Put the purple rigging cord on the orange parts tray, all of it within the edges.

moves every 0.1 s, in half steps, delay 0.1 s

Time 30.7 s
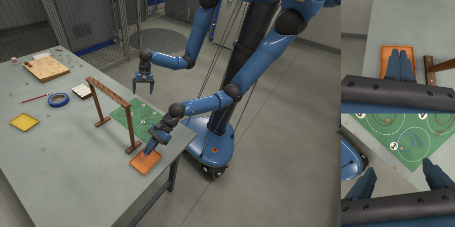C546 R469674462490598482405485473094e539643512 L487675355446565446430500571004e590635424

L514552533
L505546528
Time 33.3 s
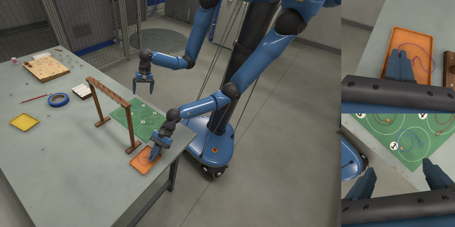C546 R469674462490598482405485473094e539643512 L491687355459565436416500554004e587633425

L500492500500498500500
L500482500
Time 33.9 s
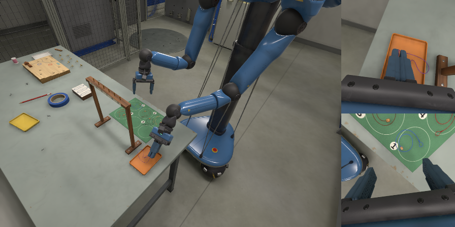C546 R469674462490598482405485473094e539643512 L491677355459565436415500553004e588634425

L510434479
L514438468
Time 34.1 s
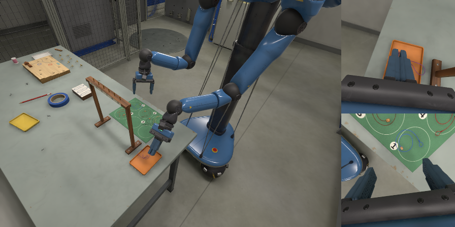C546 R469674462490598482405485473094e539643512 L492669353459565436415500553004e588634424

L516450462
L512464463
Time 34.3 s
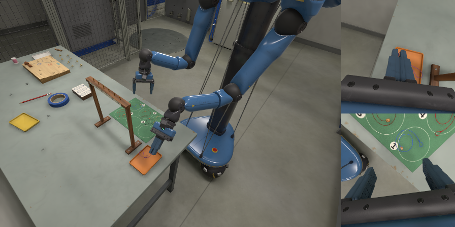C546 R469674462490598482405485473094e539643512 L494663348459565436415500553004e588633423

L487484497
L463502534
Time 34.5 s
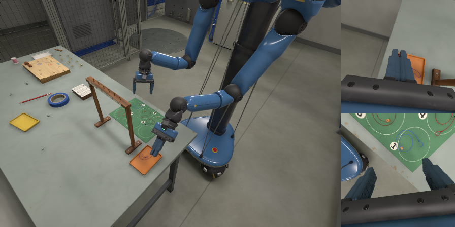C546 R469674462490598482405485473094e539643512 L493661347459565436416500554004e587633422

L459520552498498499500
L465532554
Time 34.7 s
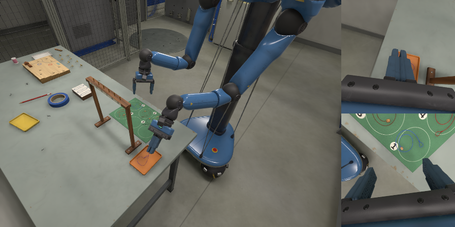C546 R469674462490598482405485473094e539643512 L488664353460565435415500553004e584632424

L476546548
L487556541
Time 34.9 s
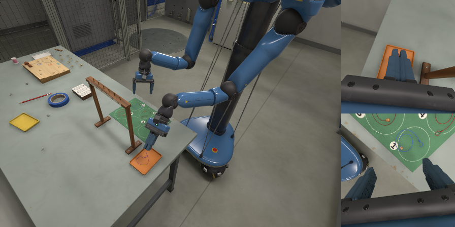C546 R469674462490598482405485473094e539643512 L485668358460564435415501553004e583631425

L496562536
L500562531
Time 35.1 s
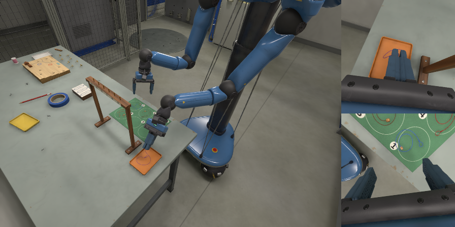C546 R469674462490598482405485473094e539643512 L484675362460565435415501553004e583632427

L504556527
L505546519
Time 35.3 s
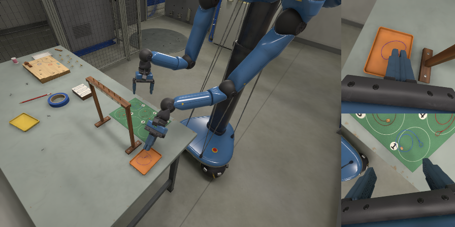C546 R469674462490598482405485473094e539643512 L485682365460564435415501553004e583632428

L504532514
L504520508502498501500
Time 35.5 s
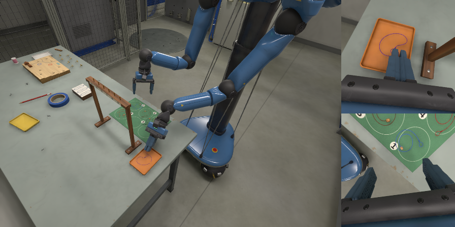C546 R469674462490598482405485473094e539643512 L485686367460564435415500553004e583632429

hold
hold
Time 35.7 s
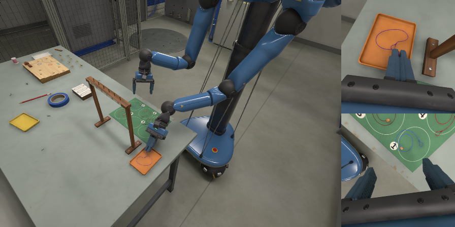C546 R469674462490598482405485473094e539643512 L485687367460565435415500552004e583632429

L500500500
hold
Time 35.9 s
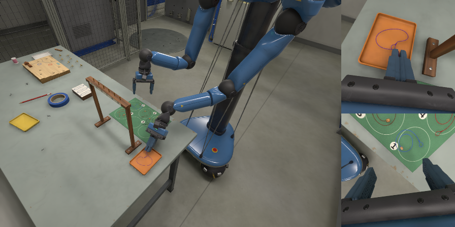C546 R469674462490598482405485473094e539643512 L485687367460565435415500552004e583632429

hold
hold
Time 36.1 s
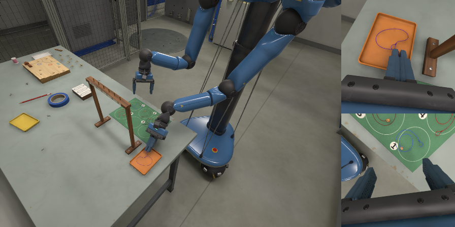C546 R469674462490598482405485473094e539643512 L485687367460565435415500552004e583632429

hold
hold
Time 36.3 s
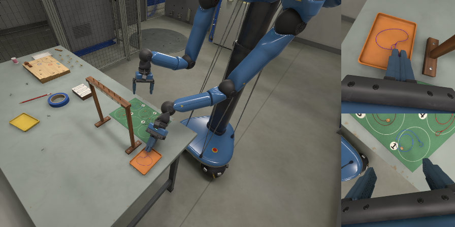C546 R469674462490598482405485473094e539643512 L485687367460565435415500552004e583632429

hold
hold
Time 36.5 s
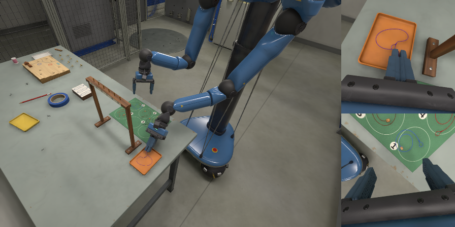C546 R469674462490598482405485473094e539643512 L485687367460565435415500552004e583632429

hold
hold
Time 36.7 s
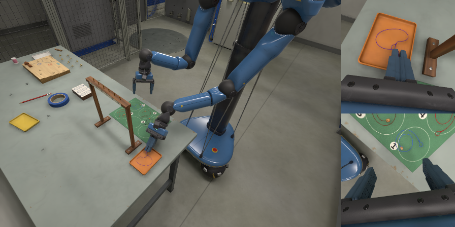C546 R469674462490598482405485473094e539643512 L485687367460565435415500552004e583632429

hold
hold
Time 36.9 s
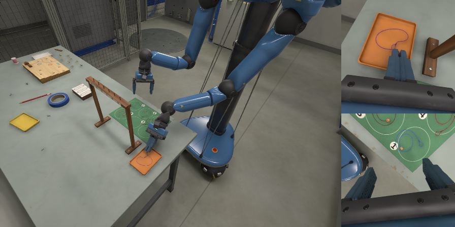C546 R469674462490598482405485473094e539643512 L485687367460565435415500552004e583632429

hold
hold
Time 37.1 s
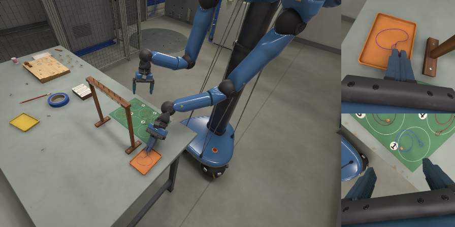C546 R469674462490598482405485473094e539643512 L485687367460565435415500552004e583632429

hold
hold
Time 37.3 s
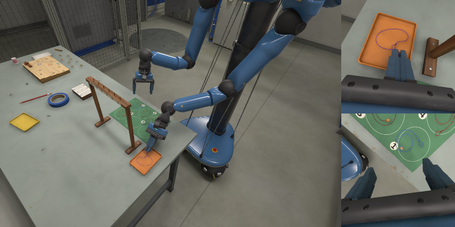C546 R469674462490598482405485473094e539643512 L485687367460565435415500552004e583632429

hold
hold
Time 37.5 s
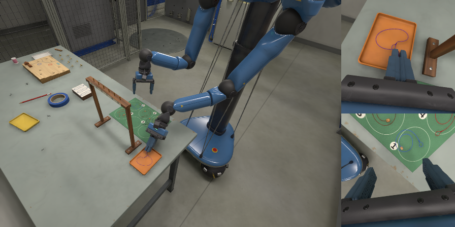C546 R469674462490598482405485473094e539643512 L485687367460565435415500552004e583632429

hold
hold
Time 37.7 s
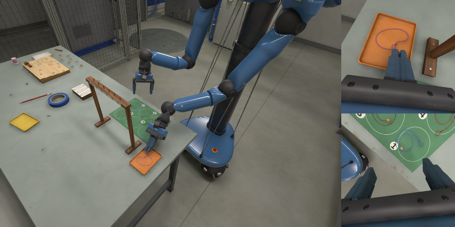C546 R469674462490598482405485473094e539643512 L485687367460565435415500552004e583632429

hold
hold
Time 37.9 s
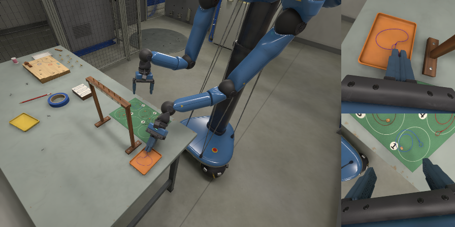C546 R469674462490598482405485473094e539643512 L485687367460565435415500552004e583632429

hold
hold
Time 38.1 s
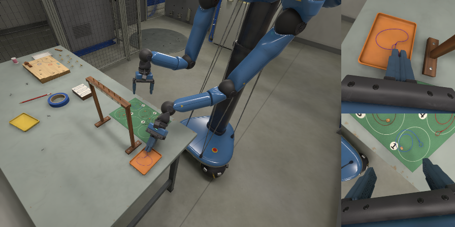C546 R469674462490598482405485473094e539643512 L485687367460565435415500552004e583632429

hold
hold
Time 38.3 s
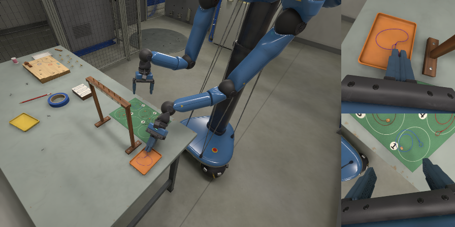C546 R469674462490598482405485473094e539643512 L485687367460565435415500552004e583632429

hold
hold
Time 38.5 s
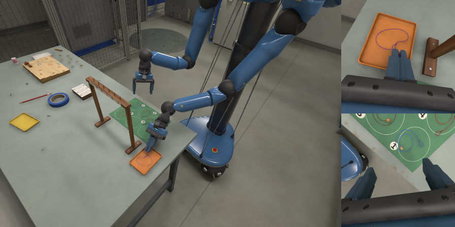C546 R469674462490598482405485473094e539643512 L485687367460565435415500552004e583632429

L500498500500500500512
hold
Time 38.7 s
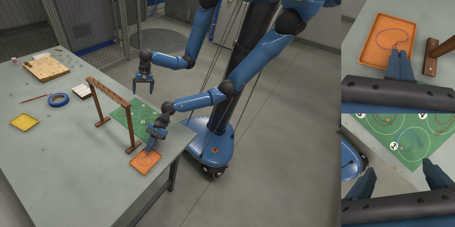C546 R469674462490598482405485473094e539643512 L485687367460565435415500552004e583632429

hold
hold
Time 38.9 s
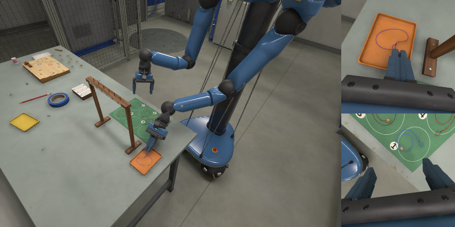C546 R469674462490598482405485473094e539643512 L485687367460565435415500552015e583632429

hold
hold
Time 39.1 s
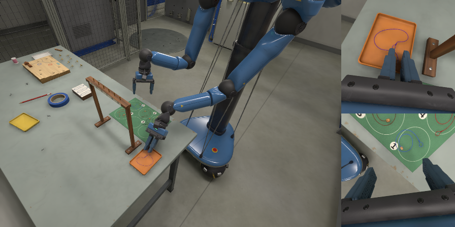C546 R469674462490598482405485473094e539643512 L485687367460565435415500552016e583632429

L503494503
L503480505
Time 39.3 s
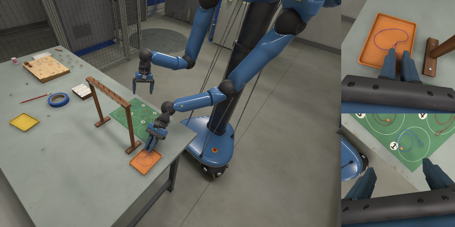C546 R469674462490598482405485473094e539643512 L485686367460565435415500552016e583632429

L507466511500500500509
L508452515
